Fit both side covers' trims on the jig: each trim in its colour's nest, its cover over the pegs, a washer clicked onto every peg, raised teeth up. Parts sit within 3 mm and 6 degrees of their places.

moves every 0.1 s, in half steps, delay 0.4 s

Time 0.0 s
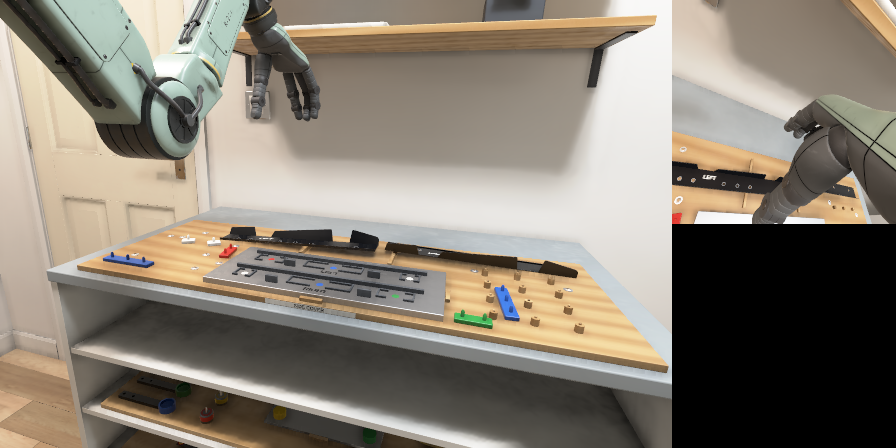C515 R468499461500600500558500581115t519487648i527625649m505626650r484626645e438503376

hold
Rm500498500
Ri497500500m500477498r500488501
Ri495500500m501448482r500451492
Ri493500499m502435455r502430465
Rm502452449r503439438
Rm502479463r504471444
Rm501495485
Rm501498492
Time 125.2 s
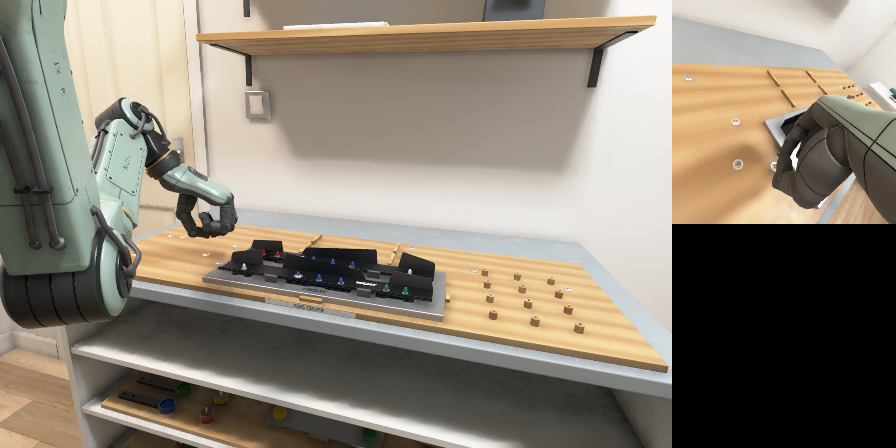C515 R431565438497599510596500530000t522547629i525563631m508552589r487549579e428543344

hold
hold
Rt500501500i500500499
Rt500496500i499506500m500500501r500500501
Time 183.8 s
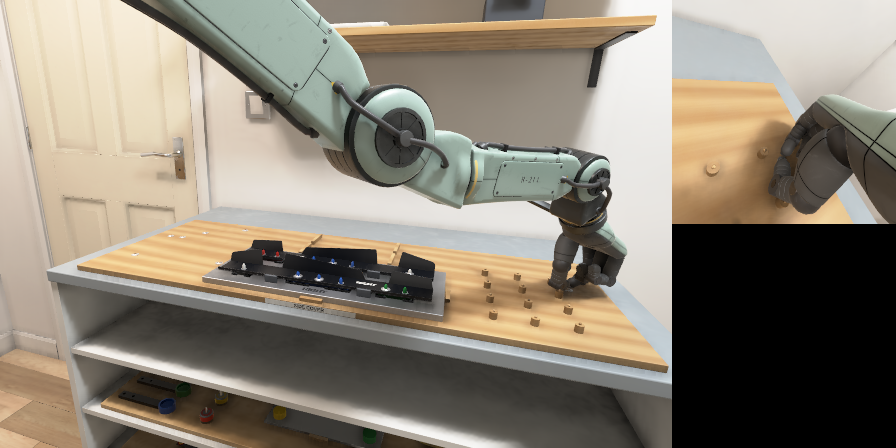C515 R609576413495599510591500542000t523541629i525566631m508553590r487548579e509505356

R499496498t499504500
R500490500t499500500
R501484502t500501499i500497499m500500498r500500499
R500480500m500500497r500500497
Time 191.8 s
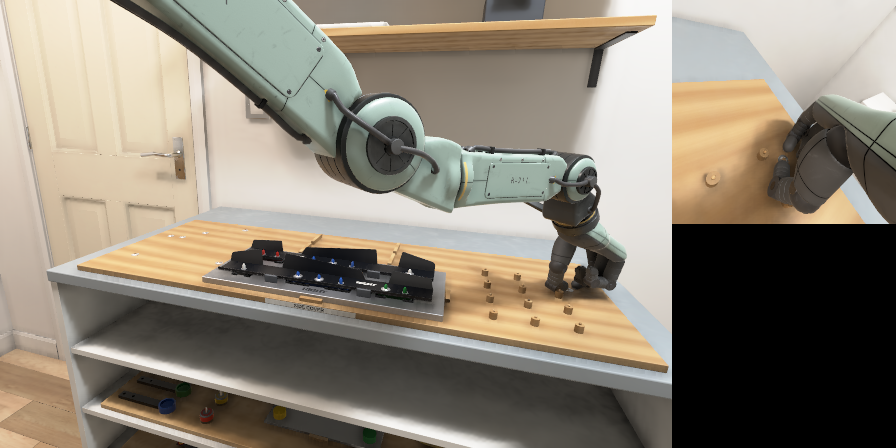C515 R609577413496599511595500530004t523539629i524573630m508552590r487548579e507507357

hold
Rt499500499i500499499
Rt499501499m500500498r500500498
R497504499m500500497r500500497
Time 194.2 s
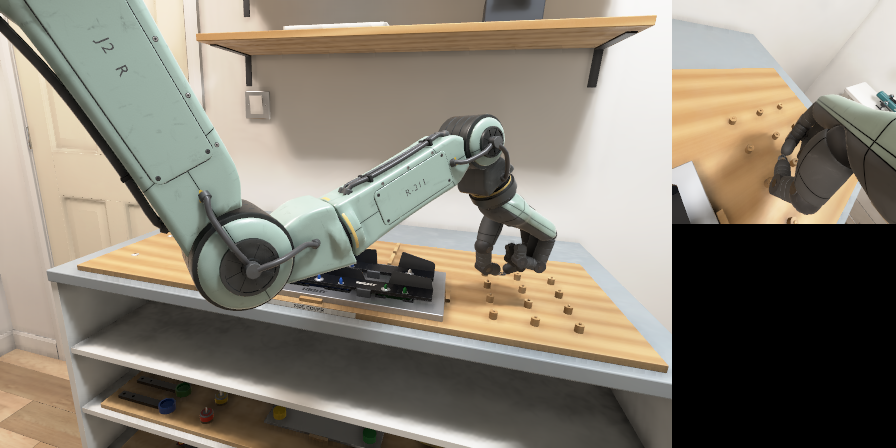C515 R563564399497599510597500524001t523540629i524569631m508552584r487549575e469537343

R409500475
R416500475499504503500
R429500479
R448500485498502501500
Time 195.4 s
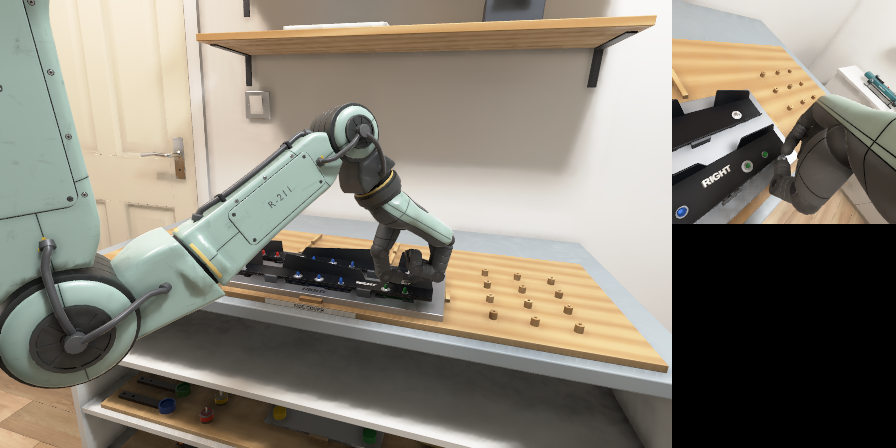C515 R527564389496600509598502518001t523540629i524569631m508552584r487549575e439545327

R505518527498502501500
R506520524
R503516514
R500514504
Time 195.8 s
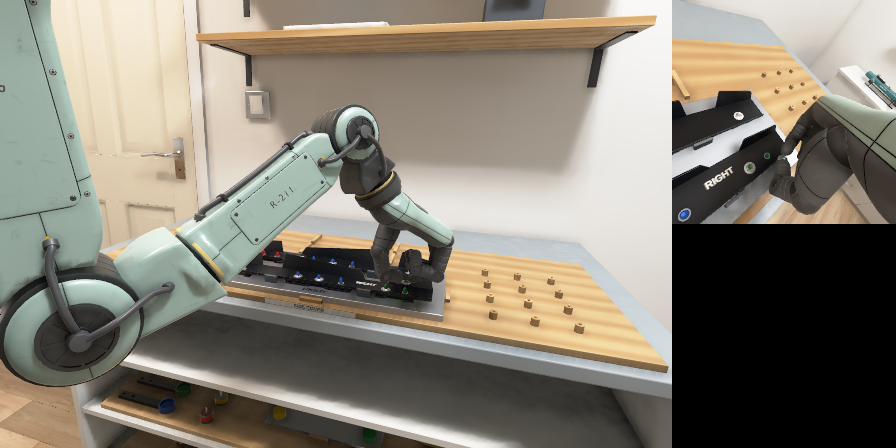C515 R528565391496600509598503519001t523540629i524569631m508552584r487549575e440545328

R500512500
R500512500
hold
R500502500
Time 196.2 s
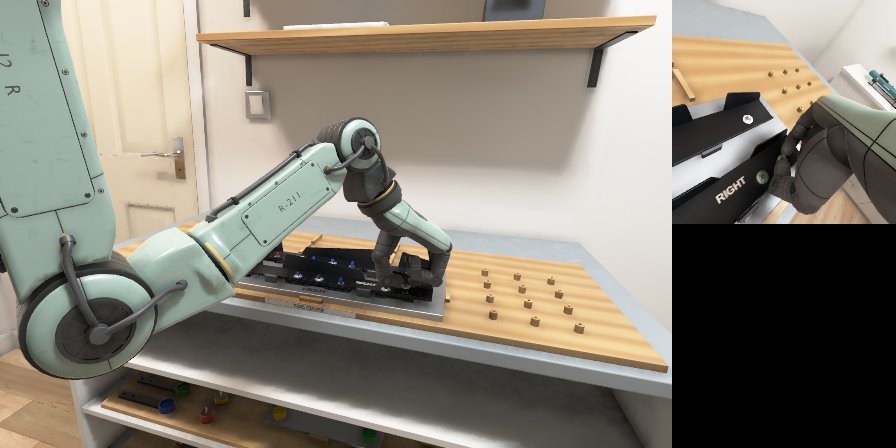C515 R528569394495600508598503518001t523540629i524569631m508552584r487549575e441544329

hold
hold
Rt500501499
Rt500499500i500499500
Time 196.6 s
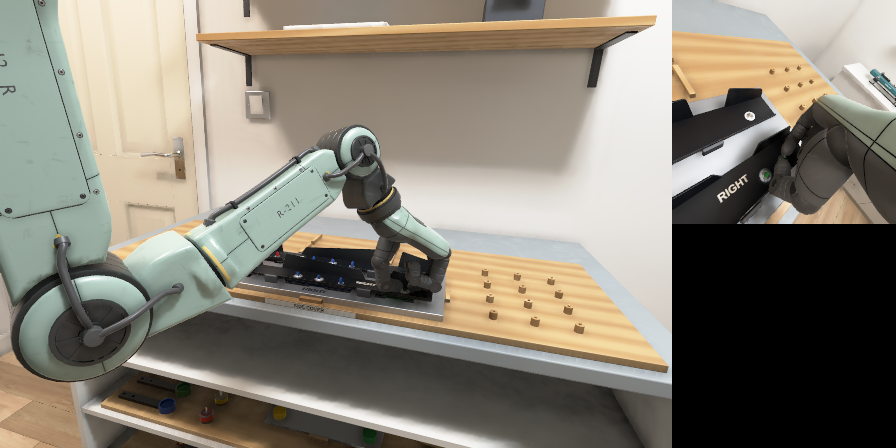C515 R528571394495600508598503518001t523540629i524569631m508552584r487549575e441545329

Ri500501500
Rt500499500
Rt500499500i500503500
Rt500496500i499506500m500500503r500500502
Ri499506500r500499503
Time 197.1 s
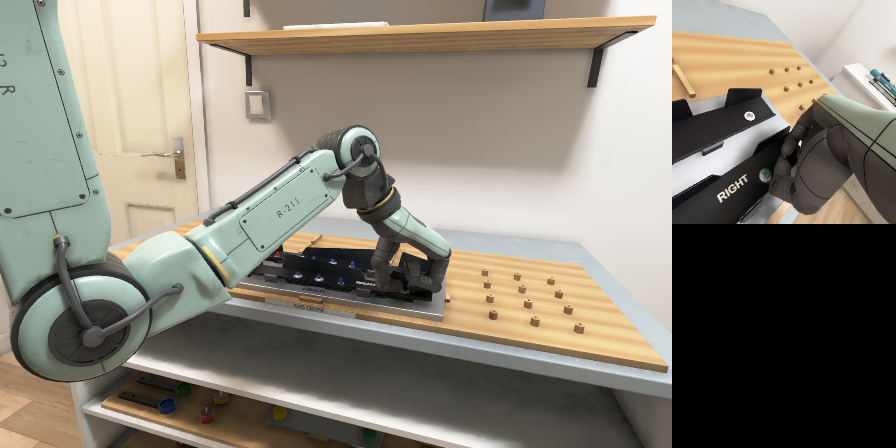C515 R528571394495600508598503518002t523540629i524568631m508552584r487549575e441545329

Rt499498500m500500504r500499504
hold
Rt500501500
R500498500497500499500i500500499r500500501
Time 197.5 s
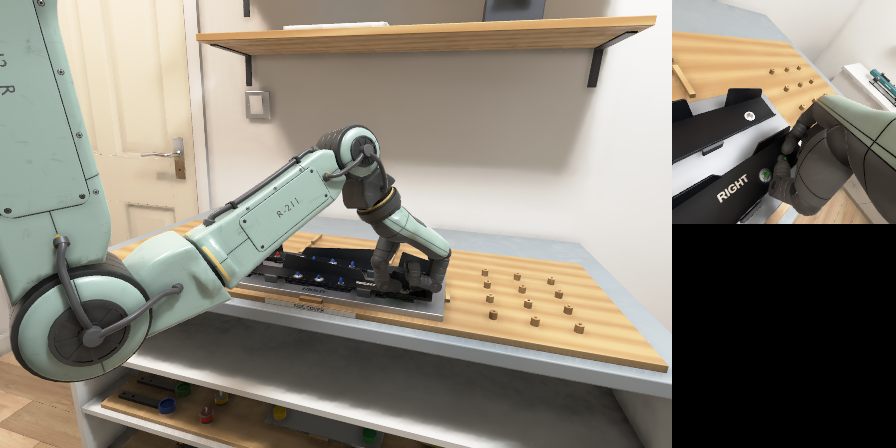C515 R528571394495600508598503518007t523537629i524574631m508552587r487549577e441545329

R502494499491500500500
R502492499489500501500
hold
Rm499500501
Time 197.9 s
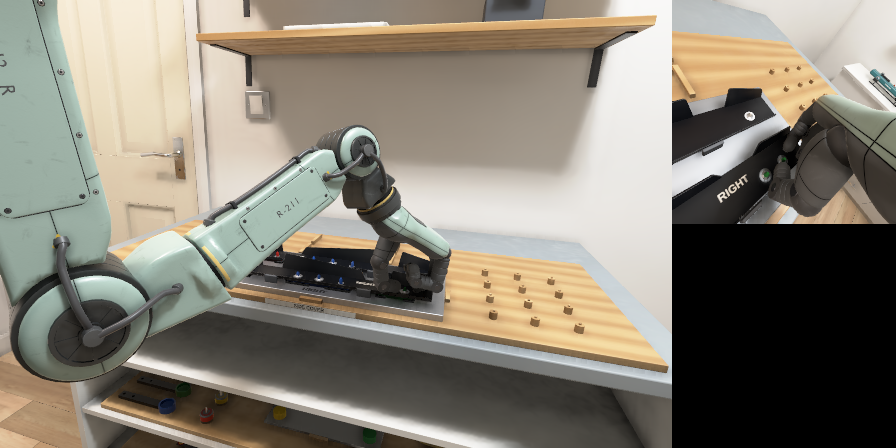C515 R528570394496600507598503518008t522537629i523576631m508552589r487548579e441545329

hold
hold
R497500499t500503499i501497500
R495498498t500504499i501495500
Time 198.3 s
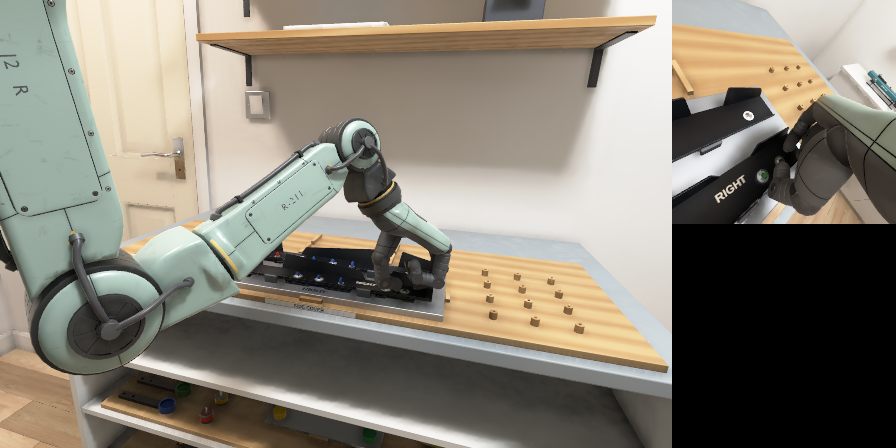C515 R529569394495600502598504517008t522537629i524576630m508552589r487548580e443544330

Rt500504500
R500500500i500495500
R500504500t500502500
R500504500t500502500
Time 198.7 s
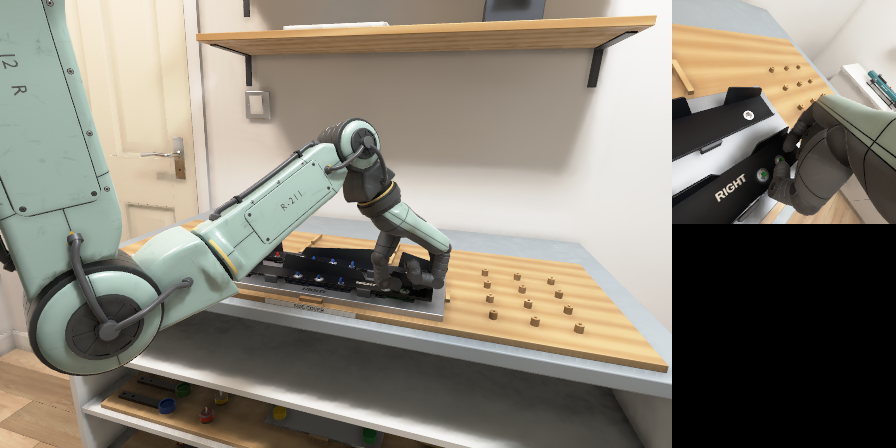C515 R528569394495600503598504517003t523540628i524572630m507552590r487548580e442544330

R500508500t500499500i500499500
R500514500t500501499i501497499m500501499r500500499
R500518500t500501500i500499500m500501500r500501500
R497522499t500501500
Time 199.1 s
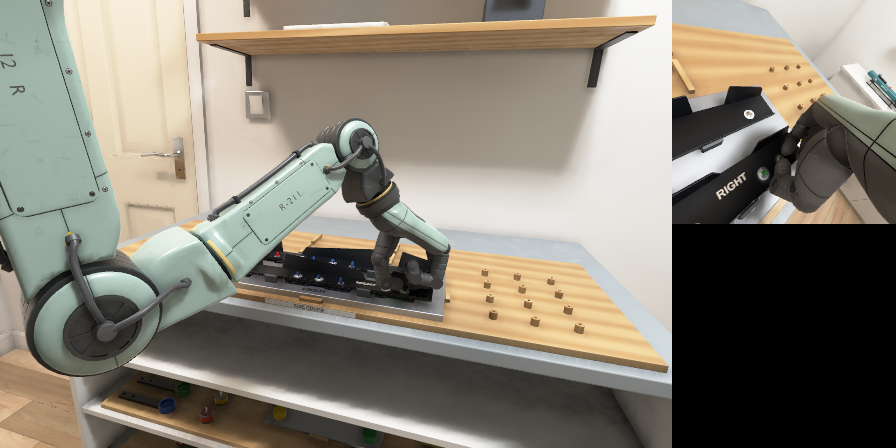C515 R528570394495600503598504517000t523542629i524569631m507552590r487548580e442544330

R497530499t500504499i500498500m500500499r500500499
R497536499t501507498i501495499m501500496r500500496
R497538499t501508498i501494499
R496538497m500500496r500500496
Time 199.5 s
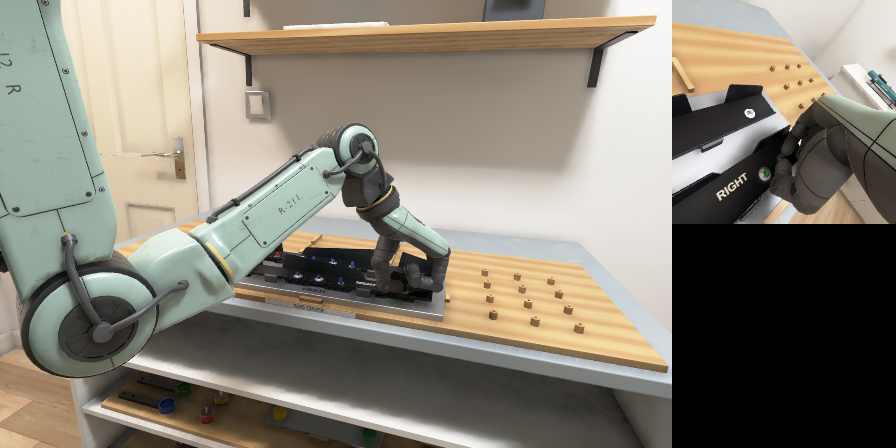C515 R528571394496600503598503517000t522541628i525568629m508553589r487549579e442544330

R496538497m500500496r500500497
Rm500500496r500500497
Rm500500496r500500497
Rm500500496r500501497
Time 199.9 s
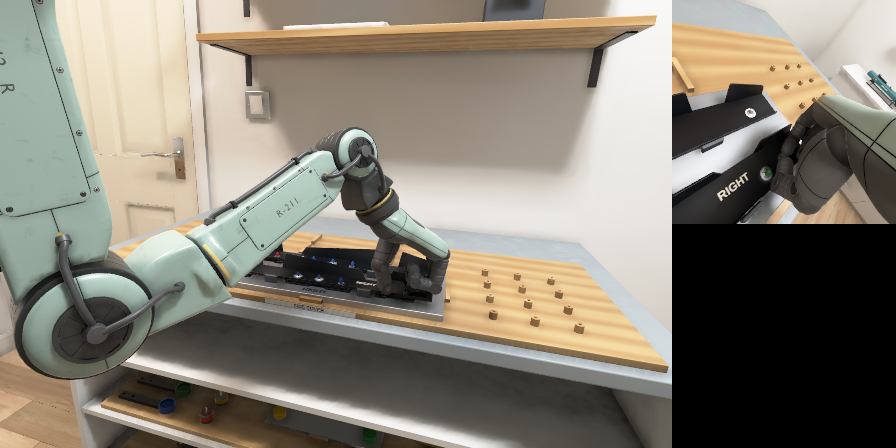C515 R529572394497600504598503517000t522544625i525566627m508553585r487549575e442544329

R496536497t501505501i500496501
R496526497t501502502i500499502m500500501r500500501
R496512497t501497503i499505503m500500507r500499506
R496504497t500493503i498509503m500499509r500498508
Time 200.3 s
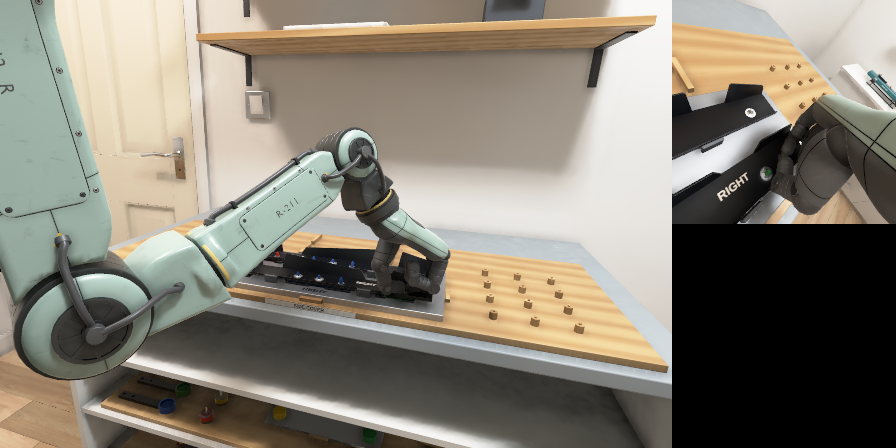C515 R529572394496600504598503517000t522544625i525566627m508553579r487549571e442544329

R496494497t500492503i498510503m500500508r500499507
R499482494t500492503i498510503m500499504
R501476490m500501502
R502482492t500498500i500501500
